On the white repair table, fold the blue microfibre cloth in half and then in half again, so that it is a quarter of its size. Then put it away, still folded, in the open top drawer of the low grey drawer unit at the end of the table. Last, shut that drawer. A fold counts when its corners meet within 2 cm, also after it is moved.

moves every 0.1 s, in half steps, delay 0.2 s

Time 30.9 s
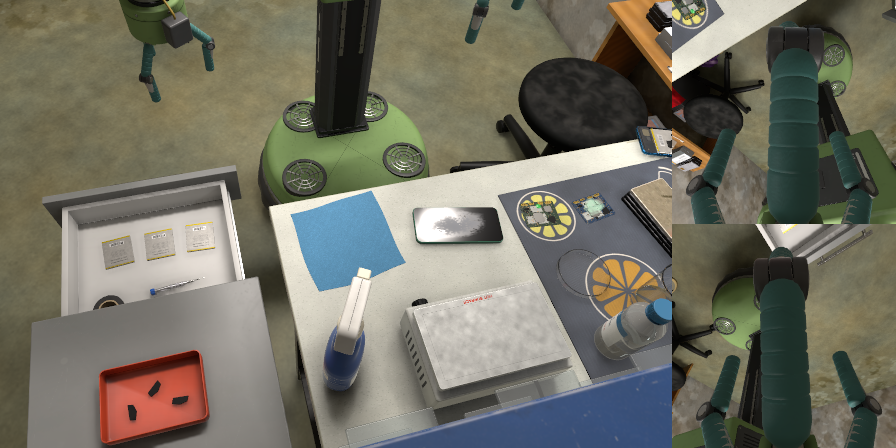C559 R441650407500600500403500477102e410604469 L549610398500600500403500476102e572583457

hold
R504506500497496497500 L499506498
R511516500493490494492 L497518499500498500493
R518528502489482487500 L492538497500496500500
R526536501485476482494e476566516 L487562494500494500490e538500498
R532540501481472479500e480548527 L482586492500492500500e546512487
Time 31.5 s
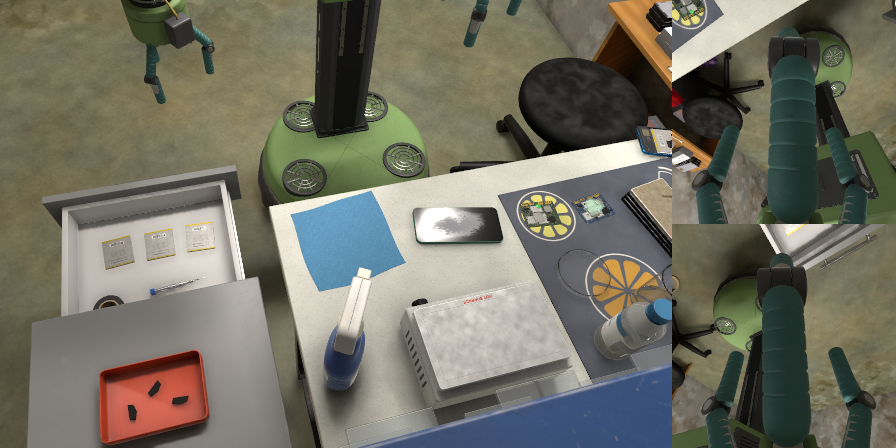C559 R442652407503600497404502473094e409607470 L549612398500600500403500476095e573582457

R536542499480470480494 L479602491500492500489e550528474
R536540499480470480500 L479610489499490498500e539534472
R533538498480470480494 L477612490499490498490e524534474
R532536494480470480500 L475612490500490500500e510532477
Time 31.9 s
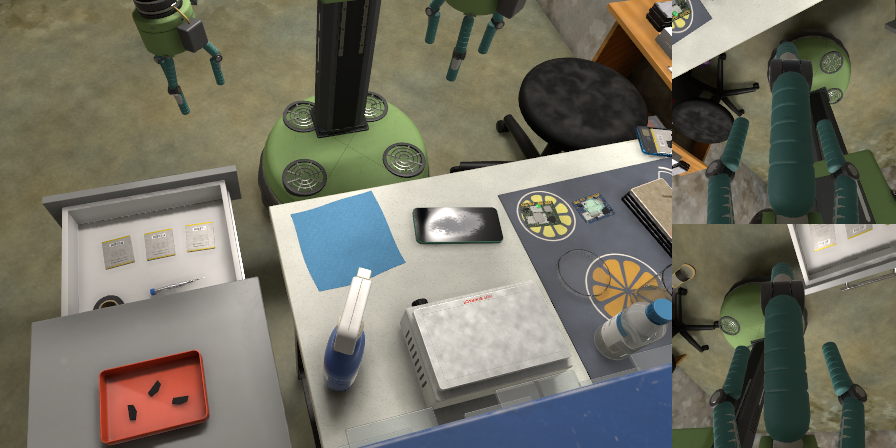C559 R448660407516598487411509456082e405615474 L546628396500600501404500471075e580584455

R534532489480470480495 L475612490500490500490
R539530483484468487500 L477612490500488500500
R543528477493468498496 L479612489499488498492
R547526467501466513500 L479608489500490500500
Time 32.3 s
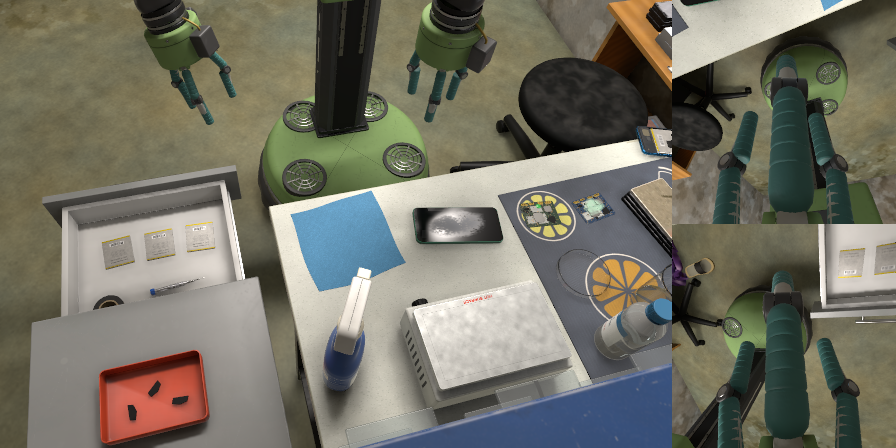C559 R454666406531593479422512438070e405614480 L541649394501600500406501465056e583590451

R551520455503466520496 L481600490500492500500
R552516446504468522500e550650357 L484578491500494500500
R555512443504468522495 L490554495500494500500
R557508442504468522500e590582370 L495528498
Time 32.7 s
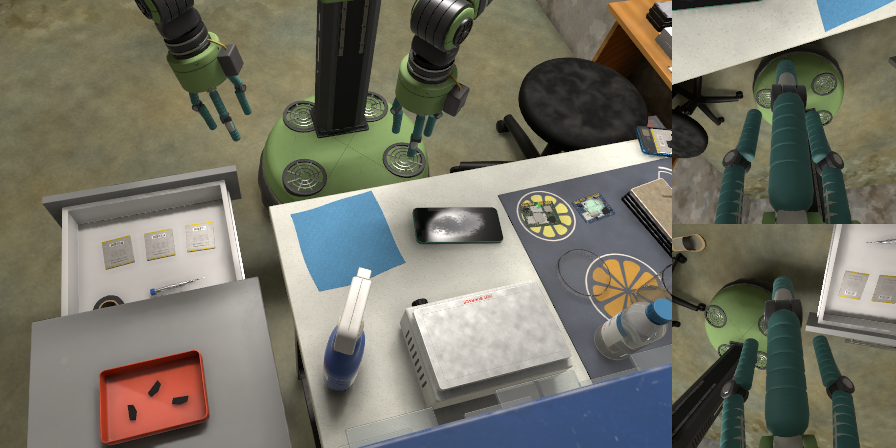C559 R463670400529595485437507422061e406628466 L537668393501600501409502459048e581599446

R559506441505466524496e590536387 L500512500500498500497
R556506440503466525500e583502404 L500504500
R556506440503464525496e579480416
R554508441503466525500e580470424
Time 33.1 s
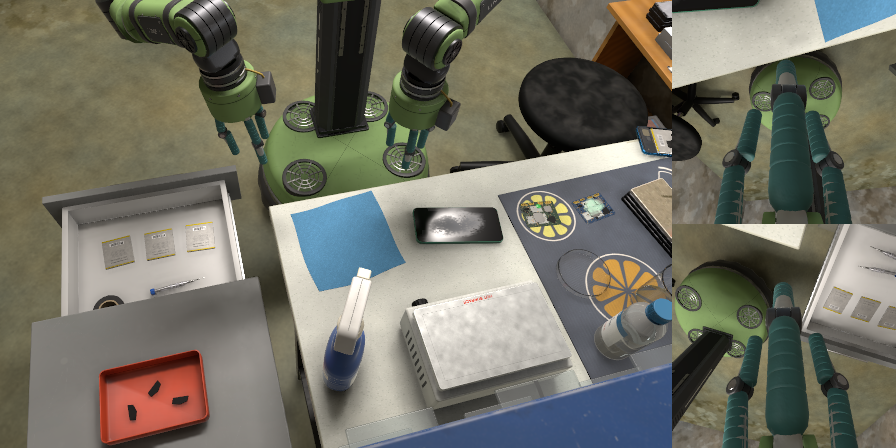C559 R473672389518598494454503411052e420646442 L536674392502600501410502457046e580603444

R553506441502466523500e578460434
R545506451503472518500e568464448
R534504461501478515500e553474465
R519504476499486509500e535486478
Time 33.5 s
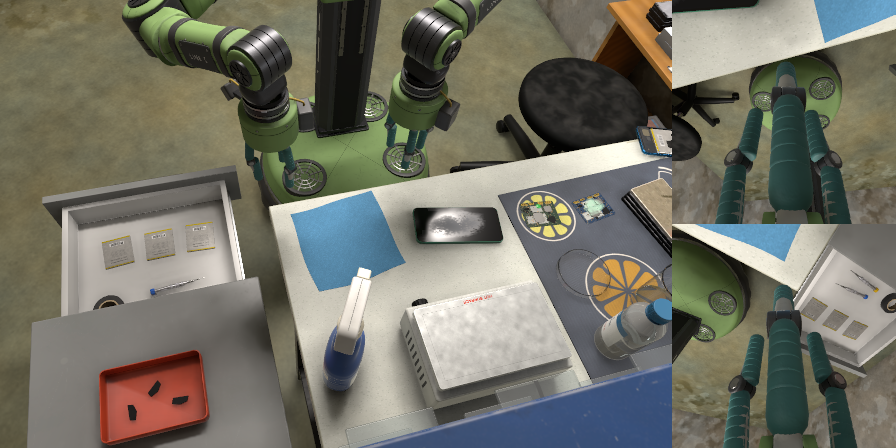C559 R483673378503600499475500403048e435642427 L536674392502600501410502457045e580603444

R508502488500494504497e514494492
Re502496499
hold
hold
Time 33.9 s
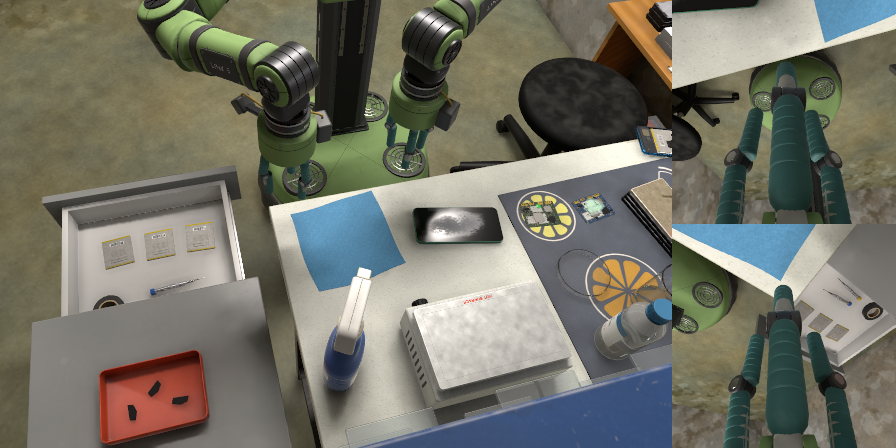C559 R487674373498600500483500401045e442638422 L536674392502600501410502457045e580603444

hold
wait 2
R501508491
R505518479e511492494
R511540455e525496488 L499504496
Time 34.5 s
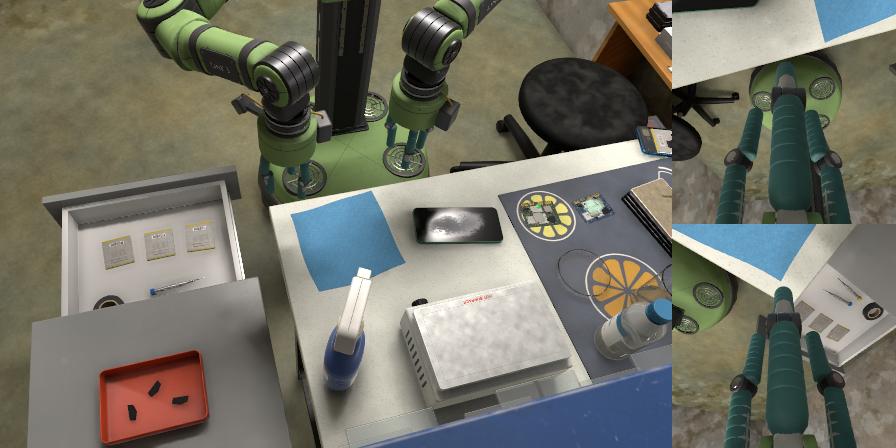C559 R487674373498600500483499402045e442638422 L536674392502600501410502457045e580603444

R514556437 L497508493
R518568423 L496514491
R517572421 L496516491
R513568439 L496516491
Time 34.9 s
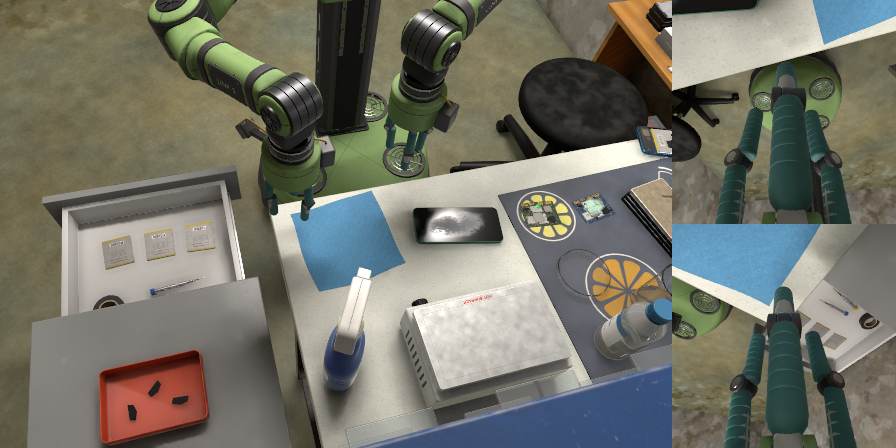C559 R489681365498600500483500402045e447638420 L536675392502600501410502457045e579604444

R509560462 L496514491
R504544481 L495514491e495520493
R502532493 L495516491e497524493
R500516504497498499500 L495516491e497524493
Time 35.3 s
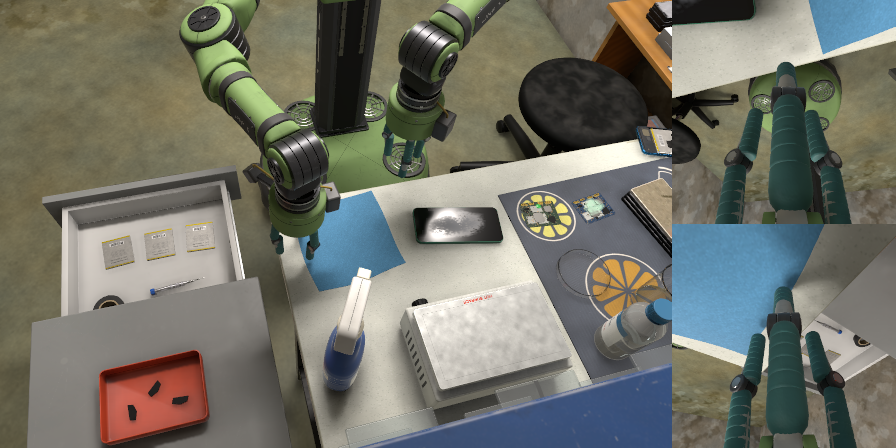C559 R491693355498600501483500402045e458641416 L535678390502600501410502457045e578606443

R503508514497496499500 L496516491e497526493
R503506525500494500500 L494514489
R504506528501492502500 L496516489
R505506530503490501500 L496514489
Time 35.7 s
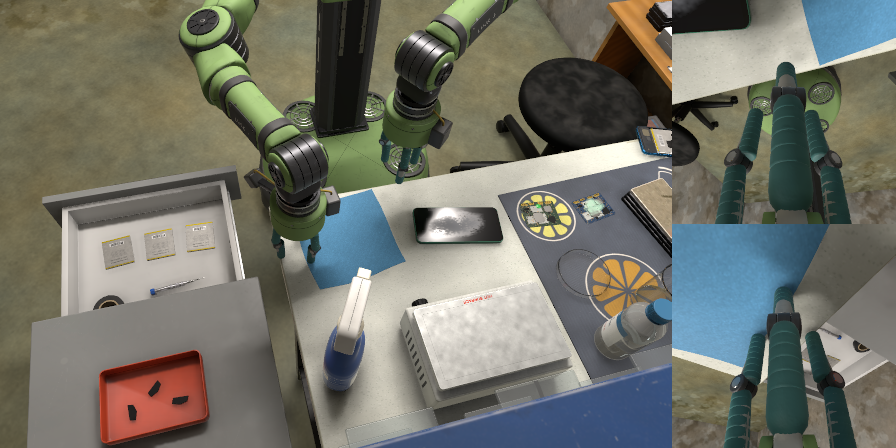C559 R491696356499600499484499401045e457643417 L534680388502600501410502457045e577611441

R506506532502490499500 L496516491
R505506530502492499500 L495514491
R503506525501494502500 L496514491
R502506516501496502500
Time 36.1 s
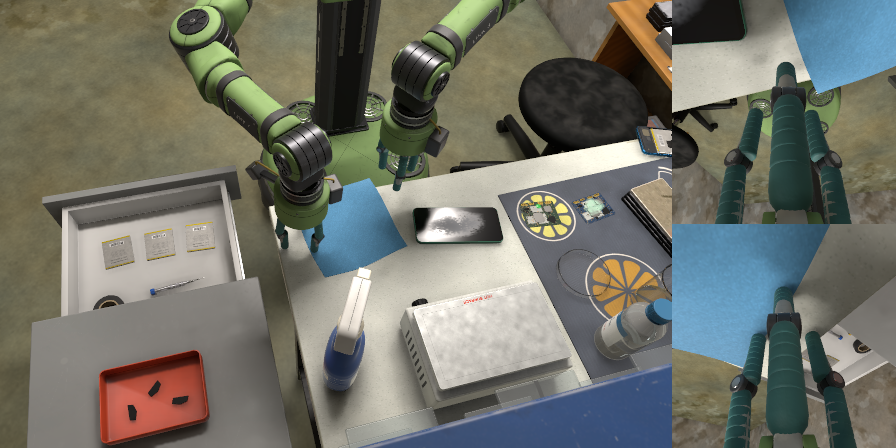C559 R492696360499600499489499401045e453644418 L534683387502600501410502457045e575614440

hold
hold
hold
hold
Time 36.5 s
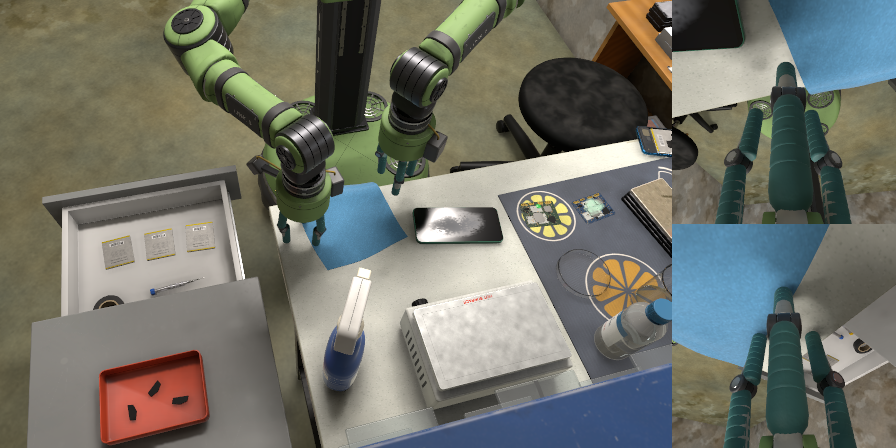C559 R493696363498600498492498400044e451644419 L533685386502600501410502457045e574616440

hold
hold
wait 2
R499504503 L498510494
L498522490
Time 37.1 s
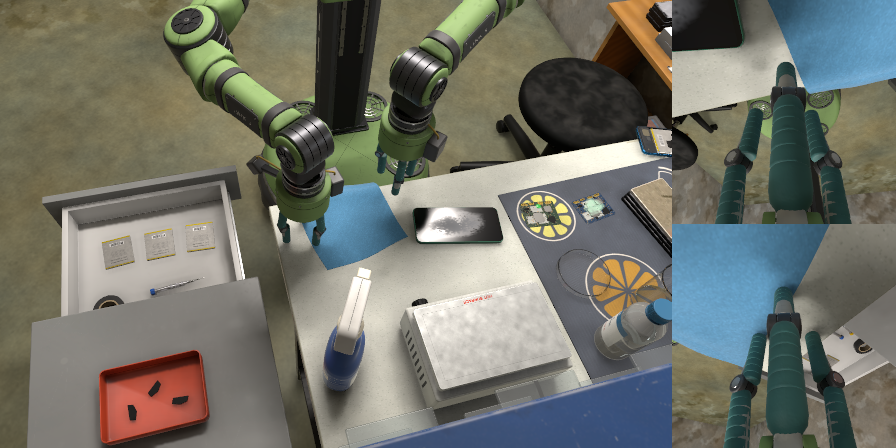C559 R493696363499600499492498400044e451645419 L533684386502600501410502457045e574616440

L497538482
L498546479
L497542482
L498534490
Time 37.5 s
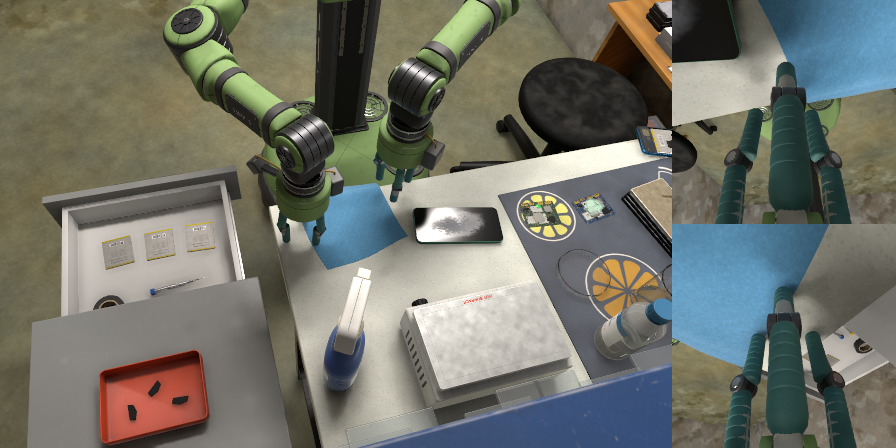C559 R493696363499600499492499400045e451645419 L533689384501600501410502457045e572619440

L500526494
L501522497
hold
R500504500502500499490 L500506500500500500489
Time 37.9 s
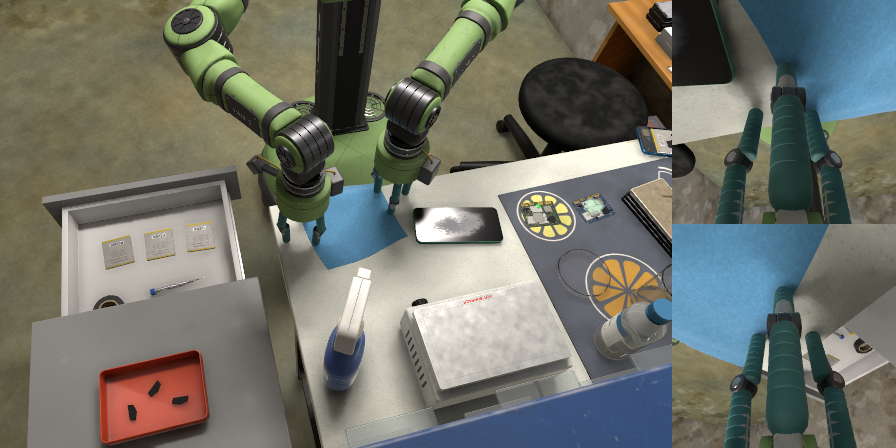C559 R493696363499600499492499400045e451645419 L533695382502600501410502457045e569626439

R501504502 L497502499
R503504503500500500490 L495502498500500500481
R505504502501500502490 L494502496
R506504504501500502490 L494502496500500500488
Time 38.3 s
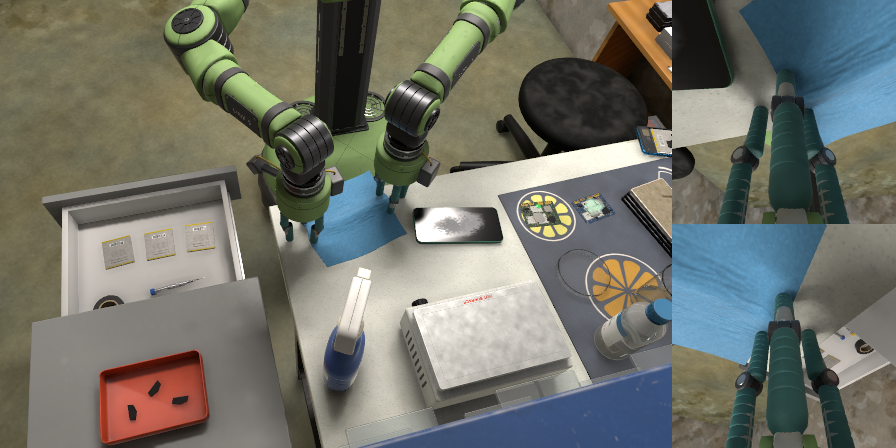C559 R493696364499600499492499400035e451645419 L532696382501600501410502457031e569627439

R506504504501500502490 L492502497
R506506504500500500490 L492502497500500500487
R506506504500500500492 L492504497
R506506504500500500493 L494504496
